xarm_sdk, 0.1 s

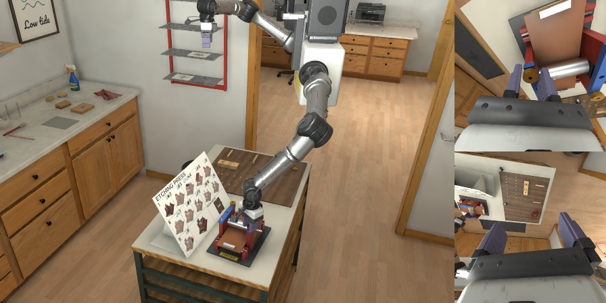R 544 -87 699, 0 0 -100, 0 -100 0, 94. L 306 647 158, 0 0 -100, 64 -77 0, 31. Base. Camera 345 1841 1195, 4 -86 -50, -100 -5 1
right.set_servo_cartesian([544.1, -86.6, 699.4, -180.0, 0.0, 0.0])
right.set_gripper_position(850)
left.set_servo_cartesian([306.2, 646.8, 157.6, -179.9, 0.1, 39.8])
left.set_gripper_position(276)
base.move(0.0, 0.0, 0.0)

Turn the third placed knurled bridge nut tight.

right.set_servo_cartesian([544.2, -86.6, 699.2, -180.0, 0.0, 0.0])
left.set_servo_cartesian([306.4, 646.1, 157.5, -179.9, 0.1, 66.3])
base.move(0.1, 0.1, 0.0)
